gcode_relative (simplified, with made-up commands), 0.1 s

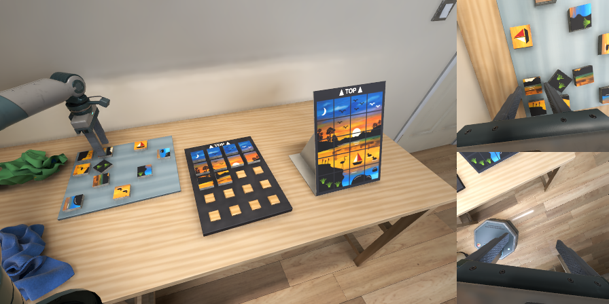R 386 -461 274, 0 0 -100, 0 -100 0, 128. L 570 674 49, 0 0 -100, -86 -51 0, 61. Base. Head 17 44. Camera 132 25 611, 69 21 -70, 29 -96 0

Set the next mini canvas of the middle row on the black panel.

T2 G91 G1 X-0.1 Y0.2 Z-6.2
